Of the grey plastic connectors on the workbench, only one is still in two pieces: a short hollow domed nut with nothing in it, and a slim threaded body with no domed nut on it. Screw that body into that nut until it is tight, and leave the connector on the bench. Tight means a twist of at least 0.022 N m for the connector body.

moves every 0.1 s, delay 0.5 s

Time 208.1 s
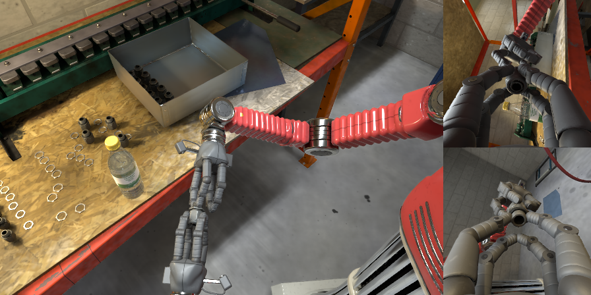C552 R486660338491523403469592525018t519487645i518520647m482505646r482495646e566678403 L480661329509483598499598518003t520508647i518488646m482490647r482510646e556667256

R494495500494510444500 L502498501505490556500
R493496500494510445500 L501498501506490555500
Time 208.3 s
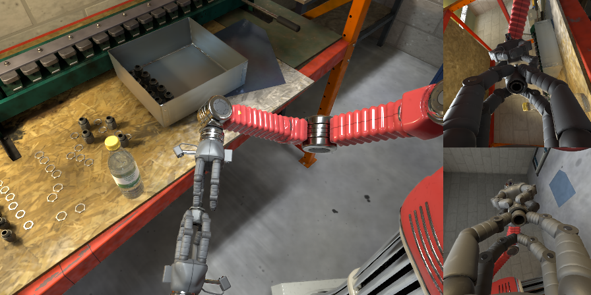C552 R486659338494523403507597522018t519487645i518520647m482505646r482495646e565676404 L480661329509482598461590520003t520508647i518488646m482490647r482510646e556667256

R492498500494510444500 L501499501506490556500
R493500501494510445500 L501499501506490556500
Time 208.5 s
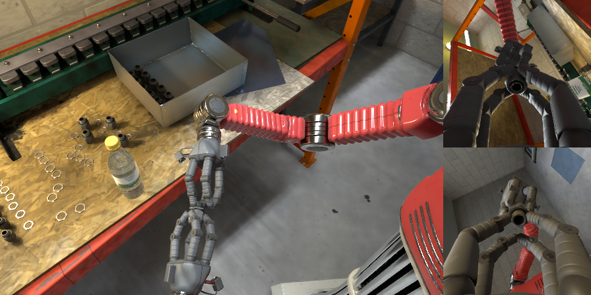C552 R485657337496521402547587517018t519487645i518520647m482505646r482495646e563674404 L480661329509482598427566519003t520508647i518488646m482490647r482509646e556666257

R494501501494510445500e500498503 L501499501505490556500e501500505
R494502501494510445500e501499503 L501499501505490555500
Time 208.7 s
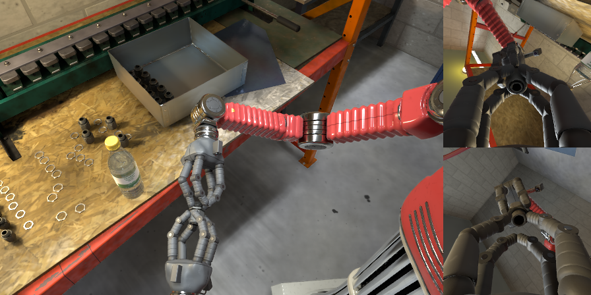C552 R484656337497519402578562510018t519487645i518520647m482505646r482495646e562673404 L481661329509483598406532514003t520508647i518488646m482490647r482509646e556667257

R495504501494509445500e502498505 L501499501506490555500
R497505501495509446500e504498507 L501499501506490555500
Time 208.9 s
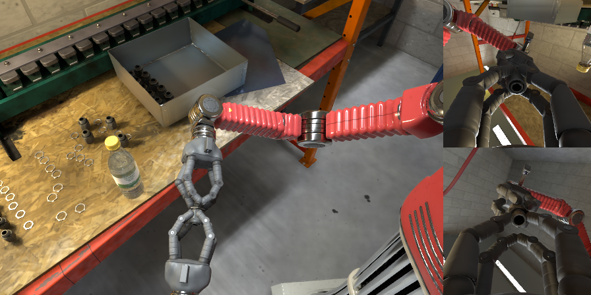C552 R482655337497517401596528502018t519487645i518520647m482505646r482495646e561672405 L481661329509483598401493508003t520508647i518488646m482490647r482509646e556667257

R498505501495509449500 L501498501505491551500
R500504500496508458500 L502498501504492542500
